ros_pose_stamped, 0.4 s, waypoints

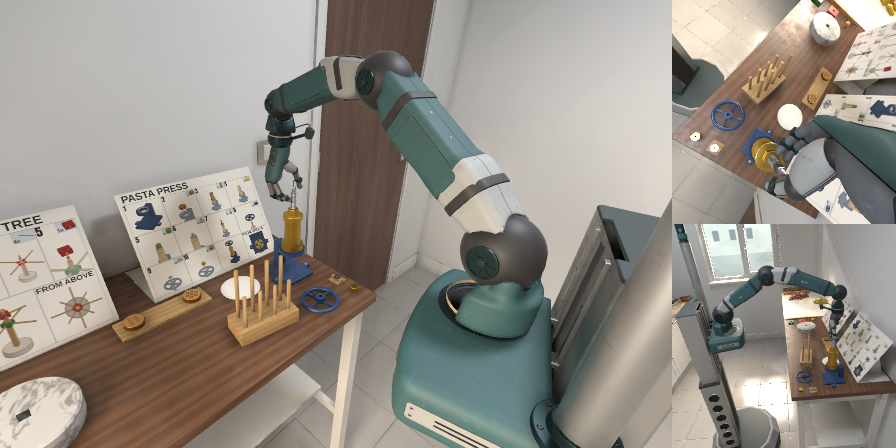R 607 -270 1143, -22 -56 -80, 30 74 -60, 33, tips 15 23 125, 24 71 126, 6 71 125. Base. Camera 78 519 1528, 39 -80 -45, -88 -47 8
pose: {position: {x: 0.6066, y: -0.2696, z: 1.1428}, orientation: {x: -0.182, y: -0.931, z: 0.312, w: 0.058}}
gripper: {position: 0.0328}
thumb: {thumb_x: 0.0147, thumb_y: 0.0229, thumb_z: 0.1247}
index: {index_x: 0.0240, index_y: 0.0707, index_z: 0.1256}
middle: {middle_x: 0.0064, middle_y: 0.0708, middle_z: 0.1252}
base: {forward: 0.0000, left: 0.0000, turn_left: 0.000}

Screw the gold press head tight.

pose: {position: {x: 0.6068, y: -0.2700, z: 1.1426}, orientation: {x: -0.183, y: -0.930, z: 0.311, w: 0.060}}
gripper: {position: 0.0222}
thumb: {thumb_x: 0.0147, thumb_y: 0.0290, thumb_z: 0.1247}
index: {index_x: 0.0240, index_y: 0.0647, index_z: 0.1256}
middle: {middle_x: 0.0064, middle_y: 0.0658, middle_z: 0.1252}
